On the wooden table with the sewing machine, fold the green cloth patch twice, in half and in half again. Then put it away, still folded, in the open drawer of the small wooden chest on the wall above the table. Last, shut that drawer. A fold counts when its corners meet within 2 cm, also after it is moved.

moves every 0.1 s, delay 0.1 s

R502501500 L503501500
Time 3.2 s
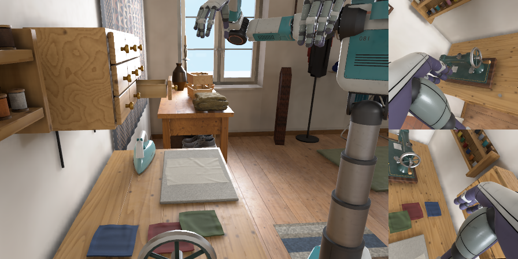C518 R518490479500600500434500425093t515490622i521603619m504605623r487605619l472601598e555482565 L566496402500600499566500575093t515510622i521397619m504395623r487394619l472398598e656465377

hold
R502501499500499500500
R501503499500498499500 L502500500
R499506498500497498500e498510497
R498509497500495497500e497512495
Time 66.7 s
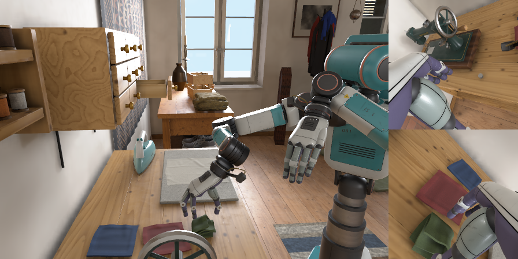C518 R505623425500600500402500479070t515498622i521571624m504595623r488596619l472595602e536583513 L566574402500600499566500575093t515510622i521397619m504395623r487394619l472398598e642563373

Ri500501500
R502500500500499500500
R503500500502492500500i500500499e499495507
R504500501503485500500i500499500
R505499502504482500500i500498499
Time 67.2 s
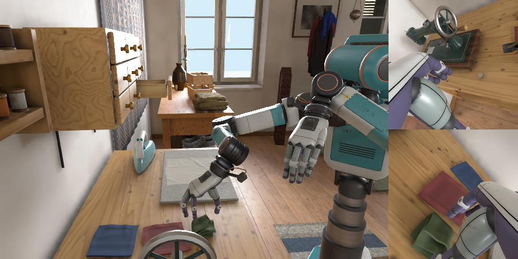C518 R506623425500600502405501467070t515498622i521570623m504595623r488596619l472595602e535581515 L566574402501600500566500575093t515510622i521397619m504395623r487394619l472398598e642564373

R506500501504482500500
R505500501504482500500
R505500501504482500500
R506499501503482500500
R506500501503482499500
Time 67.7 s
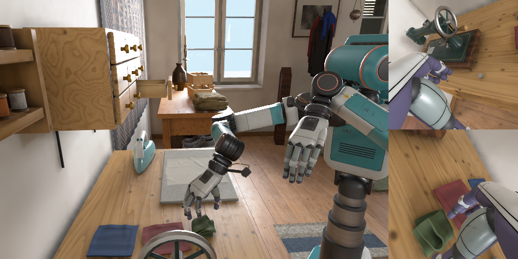C518 R508623426498600509420504440069t515498622i521569623m504595623r488596619l472595602e535579518 L566574402500600500566500575093t515510622i521397619m504395623r487394619l472398598e642563373

R505500501504482499500
R505500501504483500500
R506500501504483500500
R506500501503482500500
R505500501503482500500
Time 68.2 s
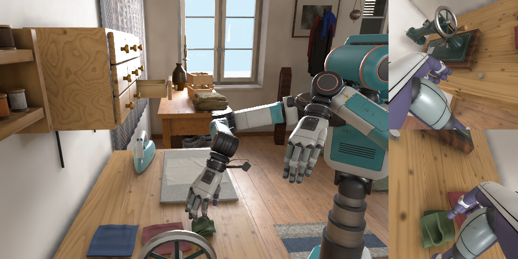C518 R510623426495599515445510417069t515498622i521569623m504595623r488596619l472595602e535578521 L566574402500600499566500575093t515510622i521397619m504395623r487394619l472398598e642563373

R506500502504482500500
R506500501504482499500
R506500501504482499500e499496500
R506500501504482500500e499496500
R505500502504482500500
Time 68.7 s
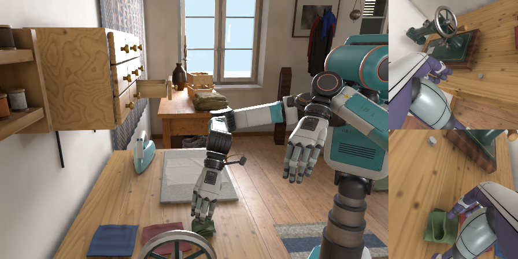C518 R512623427490598519477516404069t515498622i521569623m504595623r488596619l472595602e535576522 L566574402501600499566500575093t515510622i521397619m504395623r487394619l472398598e642564373

R505501501504482500500
R505501501503482500500
R505502501503483500500
R505504501503485500500
R505509501502491500500
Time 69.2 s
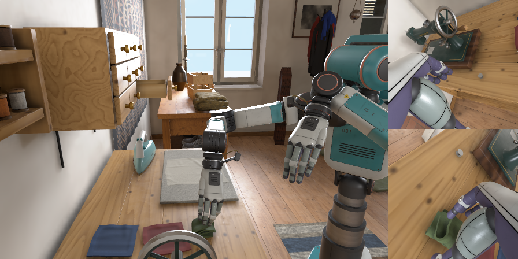C518 R514624428482596521513523404069t515498622i521569623m504595623r488596619l472595602e535576520 L566574402500600499566500575093t515510622i521397619m504395623r487394619l472398598e642564373

R504514501
R502516500
R502517500
R502516500
R501514500
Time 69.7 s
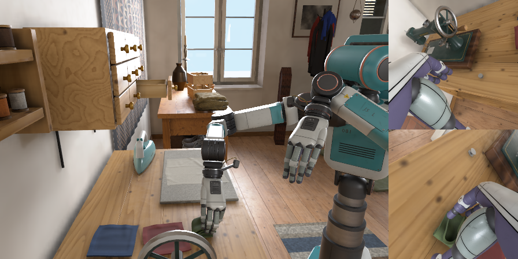C518 R514631428482596521515524404069t515498622i521569623m504595623r488596619l472595602e535578520 L566574402500600500566500575093t515510622i521397619m504395623r487394619l472398598e642564373

R502509500
R502503500
hold
hold
hold
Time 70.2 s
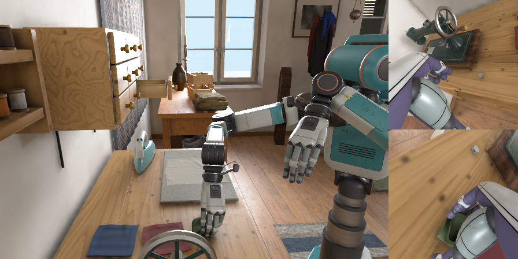C518 R514634428482596521515523404069t515498622i521569622m504594623r488596619l472595602e535579520 L566574402500600499566500575093t515510622i521397619m504395623r487394619l472398598e642564373

hold
Ri500507501
Ri500510501
hold
Ri500505500
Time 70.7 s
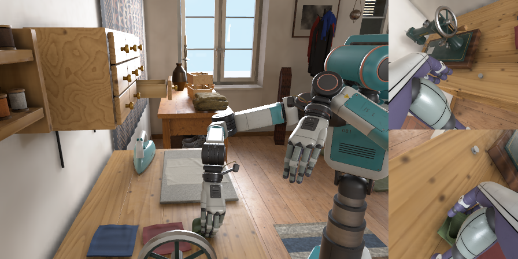C518 R514634428482596520515523404072t515498622i521575623m504594623r488596619l472595602e536579520 L566574402500600499566500575093t515510622i521397619m504395623r487394619l472398598e642564373

hold
hold
Rm500501500
hold
hold
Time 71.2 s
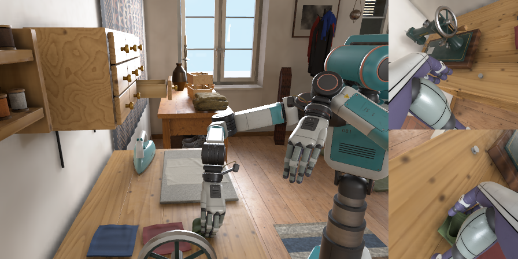C518 R514634428482596520515523404072t515498622i521576623m504595623r488596619l472595602e536579520 L566574402500600499566500575093t515510622i521397619m504395623r487394619l472398598e642564373

R502493501
R502484501
R501479500
R502479500
R502479500
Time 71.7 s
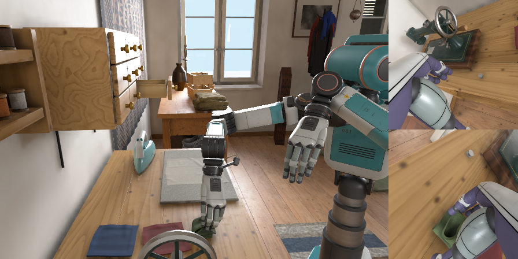C518 R514626428482596521515524404074t515498622i521578623m504595623r488596619l472595602e535577520 L566574402500600499566500575093t515510622i521397619m504395623r487394619l472398598e642564373

R501481500e498492499
R501488500
hold
hold
hold
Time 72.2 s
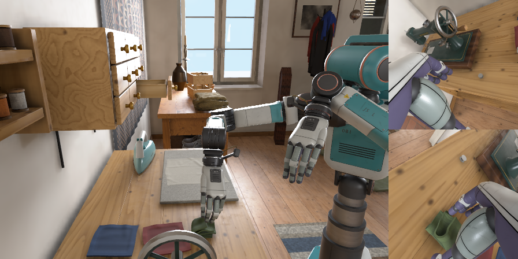C518 R514621428482596521515524404074t515498622i521578623m504595623r488596619l472595602e534574520 L566574402501600499566500575093t515510622i521397619m504395623r487394619l472398598e642564373

R494499507503500496500t500503500i500498500m500496500r500496500l500497501
R486497515506499493500t500507500i500497500m500492500r500493500l500495502
R482496517506498492500t500509500i500496500m500489500r500490500l500492503
R484496516505498493500t500511500i500494500m500489500r500489500
R491497510503499496500t500511500m500489500r500489500l500494502
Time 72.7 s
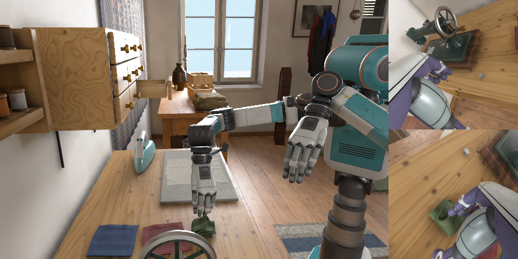C518 R507619435492595529520530407057t515507622i521574623m504584623r488585619l472588605e534573518 L566574402500600499566500575093t515510622i521397619m504395623r487394619l472398598e642564373

Rt500510500m500489500r500489500l500493502
Rt500508500m500490500r500490500l500491502
Rt500508500m500496500r500495500l501491502
Rt500508500m500497500r500496500l501496501
Rt500500499i500497499m500499500l500497501
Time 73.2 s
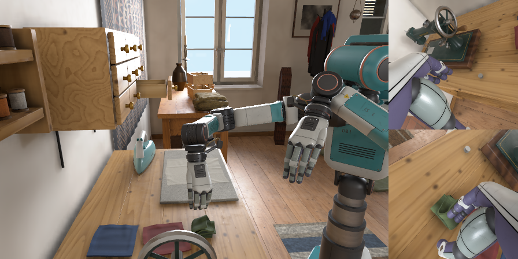C518 R506619436493595530520530407037t515519622i521571623m504573623r488573619l472577607e534573518 L566574402500600499566500575093t515510622i521397619m504395623r487394619l472398598e642564373

Rt501509497i500493498m500495499l500497500
R502504499500501502500t500502500i500501500m500499500
R502509498499503506500t500504500i500501500
R501512498499504508500t500509498i500497500m500498500
R501512498499504509500t500501500i500501500m500501500
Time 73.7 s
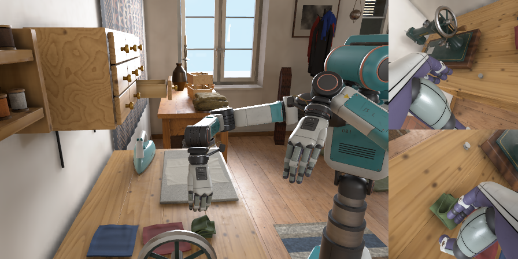C518 R506622436489595529516531406029t515526621i521569623m504570623r488571619l473573607e534573519 L566574402501600500566500575093t515510622i521397619m504395623r487394619l472398598e642564373

R502511498499503507500t500497501i500503500
R503509499
R504507500
R505507501
R506507501
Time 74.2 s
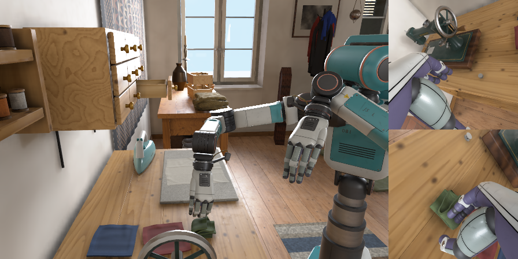C518 R507627435482594529510531405031t515525622i521571622m504571622r488571619l473573607e535575521 L566574402500600500566500575093t515510622i521397619m504395623r487394619l472398598e642564373

R506506501
R505505501
R505506500
R504505500
hold
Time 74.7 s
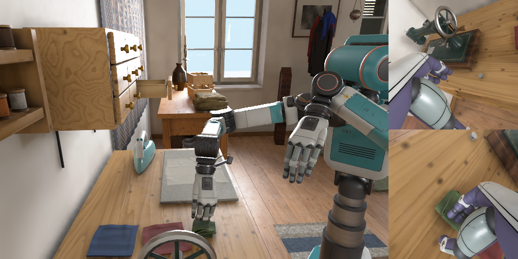C518 R509630435482594529511531405031t515525622i521570622m504571622r488571619l473573607e535576522 L566574402500600499566500575093t515510622i521397619m504395623r487394619l472398598e642564373

hold
R502499500t500498500i500502500m500501500r500502500l500501500
R502493500t500497500i500503500m500503500r500503500l500502500
R502486500
R501483498l500502500
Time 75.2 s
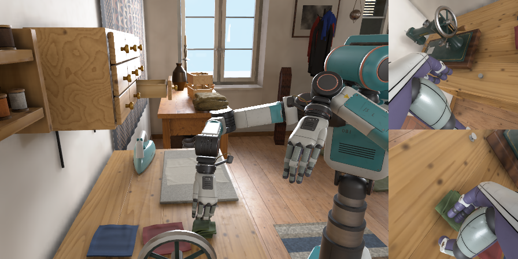C518 R509627435482594529511531405036t515522622i521573622m504573622r488574619l472575607e535575522 L566574402501600499566500575093t515510622i521397619m504395623r487394619l472398598e642564373

R501485497500501500500l500501500
R500490496499508500500
R500494496499514499500e499497497
R500496495499517499500
R499497494498518500500
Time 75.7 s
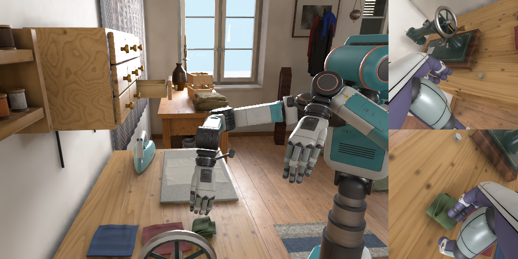C518 R508622433489595530493529405037t515522622i521573622m504574622r488574619l472576607e534573520 L566573402500600499566500575093t515510622i521397619m504395623r487394619l472398598e642564373

R499498494498518500500
R499498494499517499500
R499498493499517499500
R499498493498517500500
R499499493498517500500
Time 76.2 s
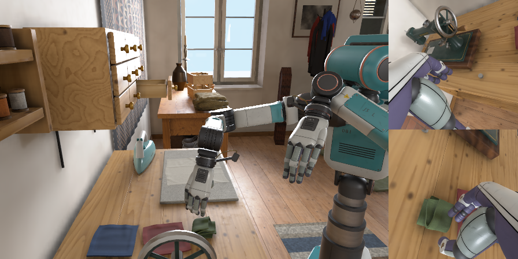C518 R507621430500596529462527411037t515522622i521573622m504574622r488574619l472576607e534574517 L566574402501600499566500575093t515510622i521397619m504395623r487394619l472398598e642564373

R499499494499518499500
R499499494499518499500
R499498493498517500500
R499498494498517500500
R499498494499517499500
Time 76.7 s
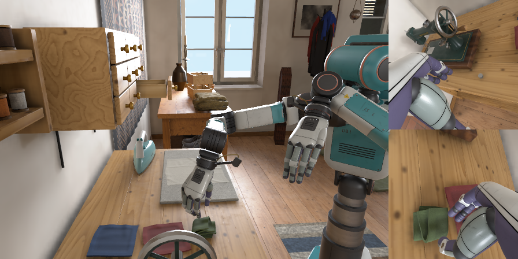C518 R506620426511597524435525428037t515522622i521573622m504574622r488574619l472576607e534575512 L566574402500600499566500575093t515510622i521397619m504395623r487394619l472398598e642564373

R499499494499517499500e499498490
R500499494498518500500
R500499496498518500500
R500499496499517499500
R500500496499517499500
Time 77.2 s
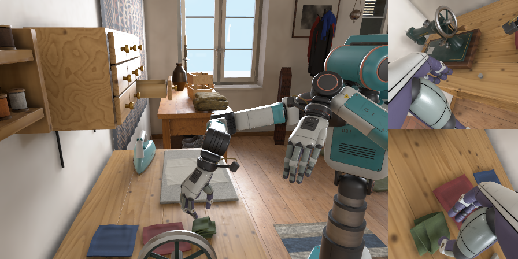C518 R505619423519597516415525453037t515522622i521573622m504574622r488574619l472576607e534575507 L566574402500600499566500575093t515510622i521397619m504395623r487394619l472398598e642564373

R500500496498517500500
R500501497499517500500
R500502498499518499500
R501502499498518499500
R501503500498517500500
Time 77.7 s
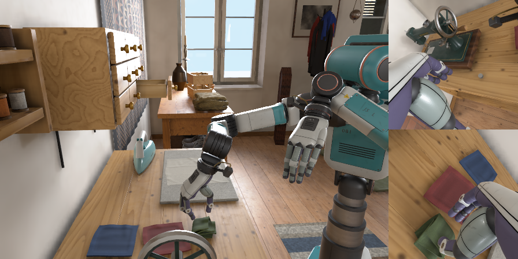C518 R504620421524597505405525484037t515522622i521573622m504574622r488574619l472576607e534577503 L566574402500600499566500575093t515510622i521397619m504395623r487394619l472398598e642564373

R501504501499517500500
R502504501499516499500
R502502500499510499500
R502500500500503500500
hold
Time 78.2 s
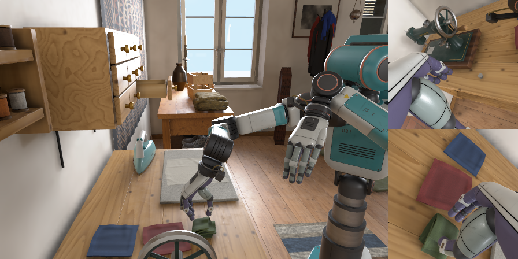C518 R504621421526597498404526505037t515522622i521573622m504574622r488574619l472576607e534578501 L566574402500600499566500575093t515510622i521397619m504395623r487394619l472398598e642564373

hold
R506503501500500507500t500495500i500504500m500504500r500504500l500504499
R510506501501499514500t500492500i500508500m500508500r500508500l500507499
R512508501501499516500t500489500i500511500m500510500r500510500l500510498
R512508500501499516500t500489500m500510500r500510500l500509498e501504506
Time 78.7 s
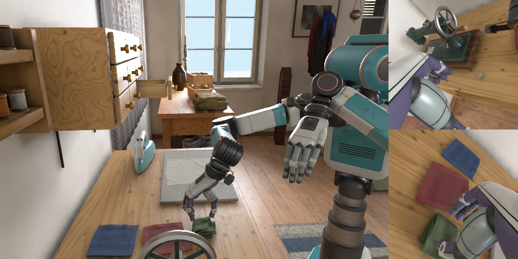C518 R506623421509600499401509504051t515515622i521581623m504581623r488581620l472583606e535580503 L566574402500600500566500575093t515510622i521397619m504395623r487394619l472398598e642564373

R511508501501499517500t500493500i500506500r500507500e501504504
R510507501500500515500i500504500l500503499e501505503
R508505500500500509500
hold
hold
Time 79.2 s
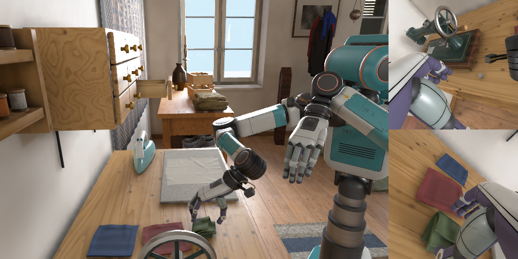C518 R509626421488599500401488503065t515508622i521588622m504587623r488588620l472589604e535581503 L566574402501600500566500575093t515510622i521397619m504395623r487394619l472398598e642564373

hold
R501506499503500500500
R501512499505500500500
R502515499506501500500
R501514499506501500500
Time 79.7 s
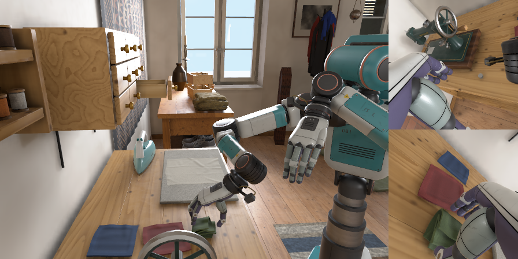C518 R509630421489599506401488503065t515508622i521588622m504587623r488588620l472589604e536583500 L566574402500600499566500575093t515510622i521397619m504395623r487394619l472398598e642564373

R501514499506501500500
R501513500506501500500
R502508499
hold
hold
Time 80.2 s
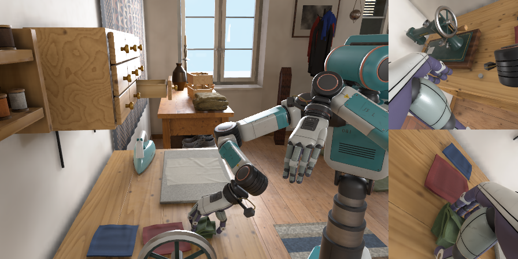C518 R509635421489598514401488503065t515508622i521588622m504588623r488588620l472589604e537585496 L566573402500600499566500575093t515510622i521397619m504395623r487394619l472398598e642564373

hold
Ri500491500m500491500r500491500
Ri500488500r500487500
Ri500489500m500491500r500488500
Ri500492500m500493500
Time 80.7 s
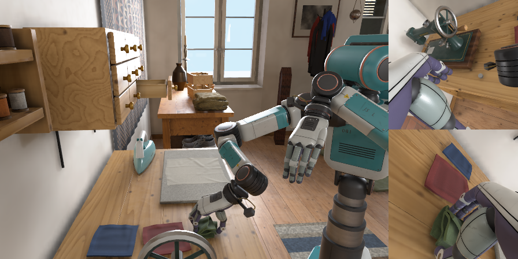C518 R509635421489598514401489503055t515508622i521578623m504579623r488577620l472589604e537585496 L566574402500600499566500575093t515510622i521397619m504395623r487394619l472398598e642564373

hold
hold
hold
hold
hold
